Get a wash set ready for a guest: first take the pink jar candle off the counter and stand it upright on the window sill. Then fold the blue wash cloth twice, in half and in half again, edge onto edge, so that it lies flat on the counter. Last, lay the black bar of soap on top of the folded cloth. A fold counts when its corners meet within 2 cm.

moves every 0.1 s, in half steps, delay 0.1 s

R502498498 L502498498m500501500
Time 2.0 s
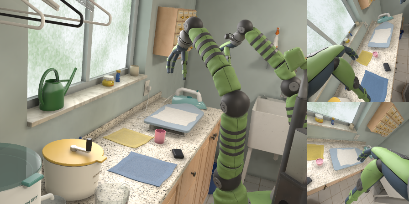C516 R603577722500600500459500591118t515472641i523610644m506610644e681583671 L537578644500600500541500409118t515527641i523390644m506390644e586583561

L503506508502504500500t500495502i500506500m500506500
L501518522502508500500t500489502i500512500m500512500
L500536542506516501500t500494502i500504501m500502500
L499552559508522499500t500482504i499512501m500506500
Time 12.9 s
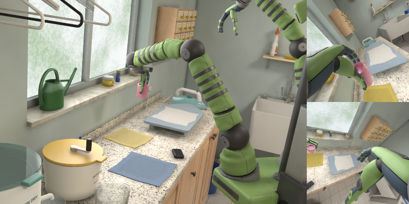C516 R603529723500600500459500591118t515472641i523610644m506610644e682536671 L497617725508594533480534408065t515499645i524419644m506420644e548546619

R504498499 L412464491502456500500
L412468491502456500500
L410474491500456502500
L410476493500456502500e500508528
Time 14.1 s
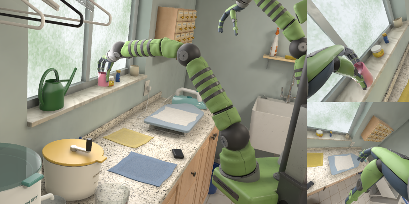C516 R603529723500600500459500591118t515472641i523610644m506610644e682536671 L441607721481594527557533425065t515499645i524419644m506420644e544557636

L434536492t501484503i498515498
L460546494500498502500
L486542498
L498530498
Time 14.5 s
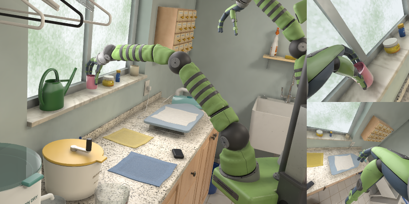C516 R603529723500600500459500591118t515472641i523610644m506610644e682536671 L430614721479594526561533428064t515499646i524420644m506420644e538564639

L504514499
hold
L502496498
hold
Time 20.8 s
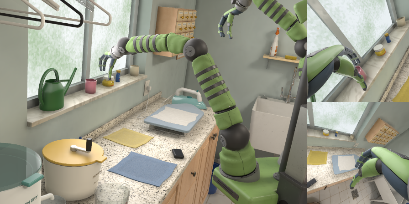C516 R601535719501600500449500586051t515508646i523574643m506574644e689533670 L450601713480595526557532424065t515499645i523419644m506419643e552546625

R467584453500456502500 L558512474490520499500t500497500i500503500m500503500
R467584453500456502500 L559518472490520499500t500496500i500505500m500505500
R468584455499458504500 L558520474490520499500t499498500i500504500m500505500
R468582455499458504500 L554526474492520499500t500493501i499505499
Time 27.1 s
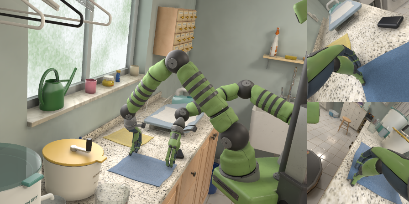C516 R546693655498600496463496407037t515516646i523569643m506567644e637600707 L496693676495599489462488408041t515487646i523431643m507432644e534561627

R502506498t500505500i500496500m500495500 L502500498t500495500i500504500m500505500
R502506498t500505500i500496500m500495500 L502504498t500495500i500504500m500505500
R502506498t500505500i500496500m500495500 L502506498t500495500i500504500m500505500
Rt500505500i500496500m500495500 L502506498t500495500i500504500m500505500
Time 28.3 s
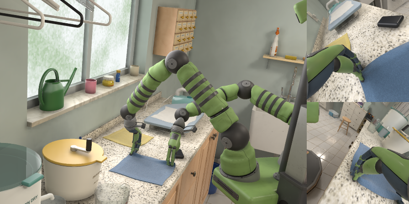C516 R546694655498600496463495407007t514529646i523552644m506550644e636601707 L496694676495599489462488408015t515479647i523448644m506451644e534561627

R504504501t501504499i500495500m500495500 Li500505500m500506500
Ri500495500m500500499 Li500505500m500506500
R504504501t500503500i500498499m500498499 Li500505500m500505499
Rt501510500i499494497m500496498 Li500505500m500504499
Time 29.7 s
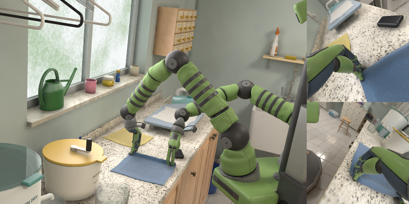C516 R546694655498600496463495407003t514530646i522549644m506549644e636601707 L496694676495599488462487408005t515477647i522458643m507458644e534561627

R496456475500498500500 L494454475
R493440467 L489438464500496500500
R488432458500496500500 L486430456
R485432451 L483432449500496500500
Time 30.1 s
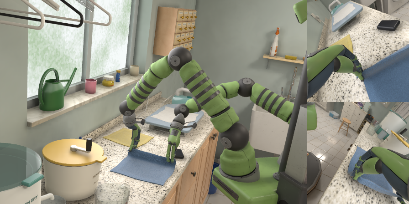C516 R545686650498600496464495407003t514530647i522549644m506549644e636597704 L494686671495599489464488407004t515477647i522458643m507458644e536557623

R482442443 L479442440
R481454435500498500500 L475454434500496500500
R479476426 L474476427
R477494424500496500500 L471496423500496500500
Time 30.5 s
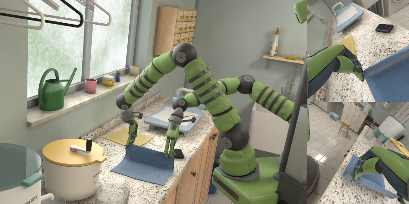C516 R541676640499600496465496406003t514530647i522549644m506549644e633592697 L489676660495599489466488407004t515477647i522458643m507458644e540551615

R477518424 L471516423
R477530426500496500500 L473528425500496500500
R480542430 L476540432
R483546437 L477546438500496500500
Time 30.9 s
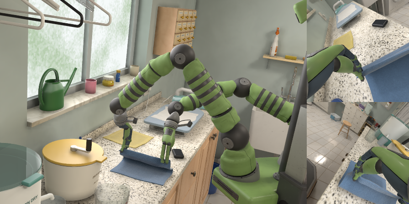C516 R535679626499600496468496405003t514530647i522549644m506549644e626595688 L484679646496599489468488406004t515477647i522458643m507458644e537552610

R485546449500498502500 L481546449e467532505
R490542460 L486540458
R494534471 L490532470
R497526479 L493524479
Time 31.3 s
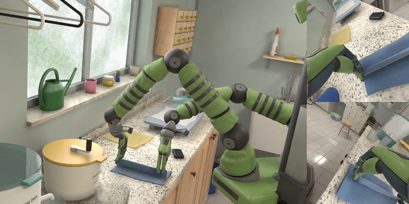C516 R532688616499600496469495405003t514530647i522549644m506549644e619602680 L480689637496599489469489406004t515477647i522458643m507458644e531558610

R500514488 L498512488
L501504494
hold
hold
R504500499t502515499i499492496m500495497 L500496498t501485500i499506497m499504497
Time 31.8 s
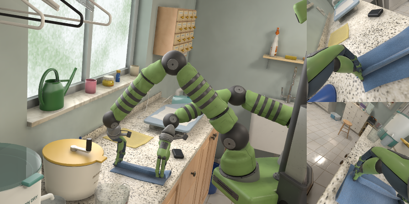C516 R531690615498600496469495405003t514530647i522549644m506549644e619603678 L479691635496599489469488406004t515477647i522458643m507458644e530560610

R503500496t501503500i500502499m500504499 L501496496t500494500i501494499m500493499
R503500494t501490500i501513500m500514500 L499496494t500504500i501481501m500481500
R501498492t501485500i500516500m500516500 L499498494t500509500i501479501m500485499
R499498492t500485499i500514500m500512500 L501498492t500511500i500483501m500484500
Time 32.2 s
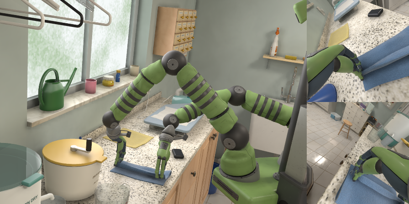C516 R531691614499600496469495405017t515526647i523557643m506558644e618604678 L479690635496599489469488406018t515477647i523444643m506444644e530560609

R499498492t500493500i500506500 L501498490t500505499i500493500m500492500
R499498492 L500498488
R500498488 L498498486
R496498483 L497498481
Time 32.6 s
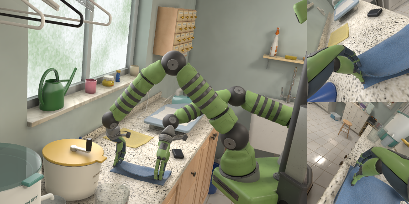C516 R531690613499600496469495405036t515515647i523567643m506566644e618604677 L478690633496599489469489406035t515484647i523433644m506434644e529560609

R495498477 L495498477
R494498473 L494498473
R495500469 L494498471
R495498469 L495496469
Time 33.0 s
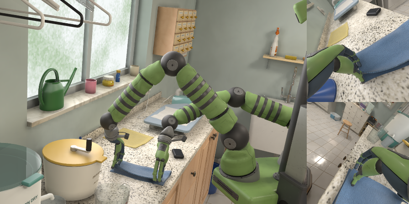C516 R529690608499600496469495405036t515515647i523567643m506567644e617605674 L477691629496599489469488406035t515483647i523433644m506434644e529560607

R494492471 L494492471
R496478475 L495478477
R497462481 L497460481
R498446488 L500444488
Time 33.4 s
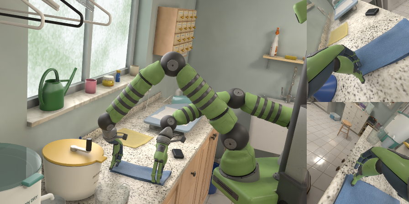C516 R528688603499600496469495405036t515515647i523567643m506567644e615604669 L475687624496599489469489406035t515483647i523433644m506434644e529559605

R501440492 L501440494
R503456496 L502456498
R502476498 L502476500
R502492500
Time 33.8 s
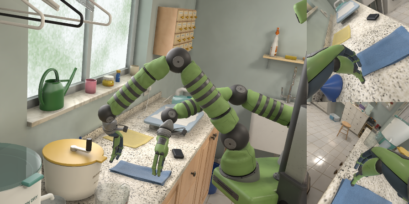C516 R527680602498600496469495405036t515515647i523567643m506567644e616600668 L475680623496599489469488406035t515483647i523433644m506434644e533555603

hold
L502498498
hold
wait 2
R506494511500502500500 L512496498500508500500t500504500i500498500m500498500
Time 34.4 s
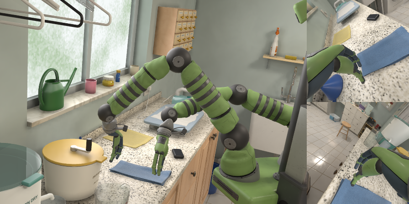C516 R527679602498600496469495405036t515515647i523567643m506567644e616600668 L475679623496599489469488406035t515483647i523433644m506434644e533555603

R512486526500506500500 L523496495500518500500t500509499i500493500m500492500
R518478545500510500500 L537494493500528500500t500512499i500490500m500489500
R520472556500512500500 L546494491498536502500
R523472562500512500500 L552494490498540502500
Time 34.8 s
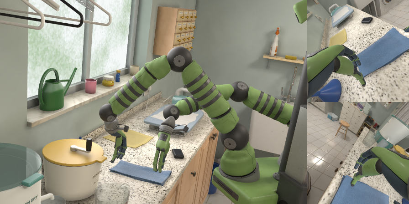C516 R529677608498600496465495407036t515515647i523567643m506567644e618597672 L479679622495599490458488410053t515493646i523425644m506424644e534554602

R523470566500512500500 L554494490500544502500
R522470568502512500500 L556494492500544500500
R518470569500514500500 L554494490500544500500
R518472567500514500500 L554494490498544500500
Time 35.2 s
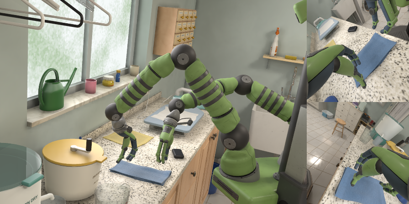C516 R533672620498600496457496410036t515515647i523567643m506567644e625590681 L488678620491599491435487425058t515496646i523423644m506422644e537551601

R516474571500514498500 L554494488498544500500
R514474569500514498500 L554494490498544500500
R510472570500514500500 L554494490500544500500
R510476572500512500500 L554494490500542500500
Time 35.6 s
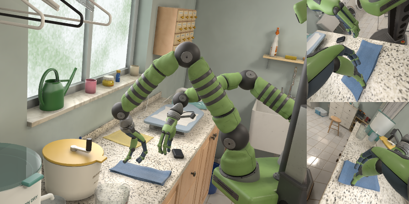C516 R536666635498600496448496415036t515515647i523567643m506567644e633583690 L499678618488599494415487450058t515496646i523423644m506422644e542548599

R505474574502512500500 L554494490500542502500
R503478573502514500500 L554496490498544502500
R501476573500514500500 L554496490498544502500
R501480573500514500500 L554496490498544500500
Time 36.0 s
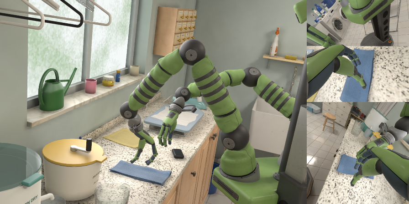C516 R536662649498600497441496419036t515515647i523567643m506567644e638580696 L508677616486599497404485476058t515496646i523423644m506422644e546544597

R497480572500514500500 L554496490500544500500
R495480572502514500500 L554498490500544500500
R491480572500512500500 L554498488500542500500
R491482573500512500500 L554500488498542500500
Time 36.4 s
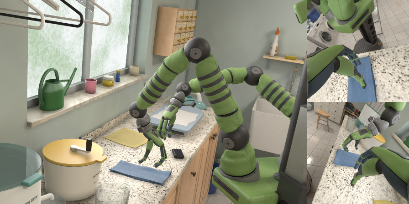C516 R535659661497600497435496424036t515515647i523567643m506567644e641580699 L517677615485599501401485500058t515496646i523423644m506422644e549542595

R491484573500514500500 L552502490498542502500
R492484568502514500500 L548504491500542502500
R493484564502512500500 L546506491500536500500
R491484561 L542514492500524500500
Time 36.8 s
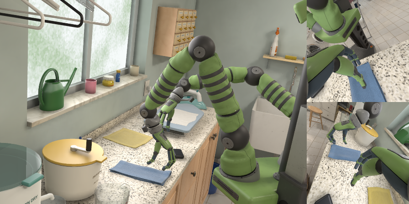C516 R533656676497600497428496430036t515515647i523567643m506567644e643580702 L527678613485599505406484529058t515496646i523423644m506422644e554540593

R491486561 L535520493
R493488549 L525522496
R497490536 L513518496
R499492518 L504512499500500500500
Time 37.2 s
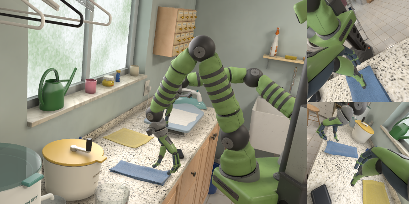C516 R531654685497600497428496431036t515515647i523567643m506567644e643583704 L531682612485599505407484534058t515496646i523423644m506422644e553540594

R501494510
hold
hold
hold
L503516505500498500500
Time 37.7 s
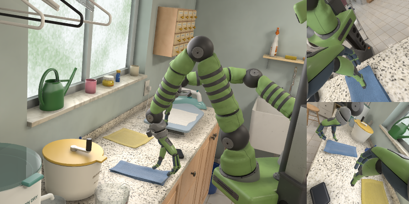C516 R531654687497600498428496431036t515515647i523567643m506567644e642584704 L531683612485599505407485534058t515496646i523423644m506422644e552541595

R504498499 L503532508500494500500e472518538
L502546510500492500500e463524547
L501546508500492502500
L503538505500494502500
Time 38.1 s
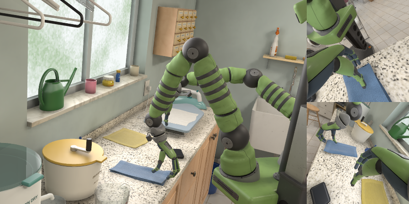C516 R531654687497600498428496431036t515515647i523567643m506567644e643584704 L531690614485599504406485530058t515496646i523423644m506422644e547544602

L502526500
L504512501500498500500
hold
L502502500
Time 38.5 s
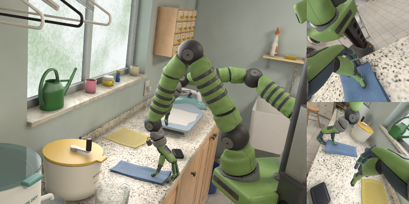C516 R531654687497600498428496431036t515515647i523567643m506567644e643584704 L531693614485599504405485528058t515496645i523424643m506423643e544546604

Li500498501
hold
Lt500497501i500502501m500502501
Lt500495500i500504500m500505500
Li500505500
Lt500495500i500505500m500505500
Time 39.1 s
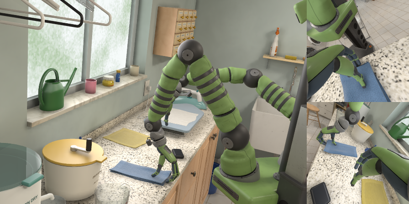C516 R531654687497600498428496431036t515515647i523567643m506567644e642584704 L532693614486599503405485528054t515494646i523425644m506426644e544546604

Lt500495500i500504500m500505500
Lt500495500i500504500m500505500
L502502498t500495500i500504500m500505500
Lt500495500i500504500m500505500
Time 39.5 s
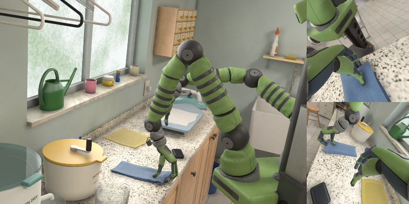C516 R531654687497600498428497431036t515515647i523567643m506567644e642584704 L531694614485599504405484528040t515487646i523432643m506433644e544546604

Lt500495500i500504500m500505500
Lt499500500i500504501m500505500
Lt500501500i500504501m500505500
L502502498i500505500m500505500
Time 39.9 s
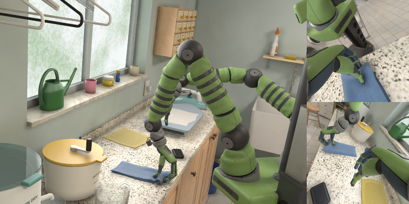C516 R531654687497600498428496431036t515515647i523567643m506567644e642584704 L531694614484599504405484528034t515486646i523436644m506438644e544546604

Li500506500m500505500
Li500505500m500505500
Li500505500m500505500
Li500506500m500506500
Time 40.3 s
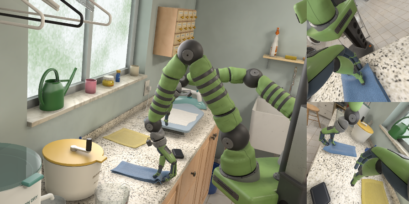C516 R531654687497600498428496431036t515515647i523567643m506567644e642584704 L531694614485599504405484528029t515487646i523443644m506444644e544546604

Li500506500m500506500
Li500506499m500506499
Li499507499m500507499
L500502500i499506499m500506499
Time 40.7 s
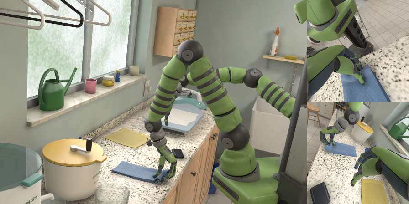C516 R531654687497600498428496431036t515515647i523567643m506567644e642584704 L531694614485599504405484528023t515487646i524449644m506450644e544546604

Li499506499m500506499
Lt500499500i500507499m499507499
Lt500499500
Lt500495501i498504498m499503498
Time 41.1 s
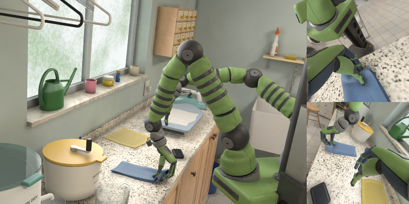C516 R531654687497600498428496431036t515515647i523567643m506567644e642584704 L531694614485599504405484528020t515489646i524454645m507455645e544546604

L502502500t501484501i496508495m500506496
Lt501475502i495513493m500508495
L502502500t502472501i496514492m499509494
Lm499509495
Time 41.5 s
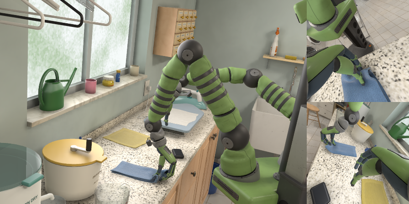C516 R531654687497600498428497431036t515515647i523567643m506567644e642584704 L531694614484599504405484528017t514488646i522456644m507456644e544546604

hold
L504504499
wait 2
L498488500
L492474501
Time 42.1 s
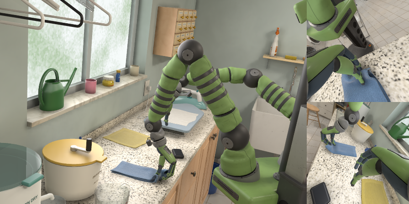C516 R531654687497600498428496431036t515515647i523567643m506567644e642584704 L531694614484599504405483528015t514486647i521456643m506457644e544546604

R502498498 L481456503500502498500i498514493
L473442506t502475500m499510495
L465432507500502500500
L454434509500502500500t501475500i494514493m499511495
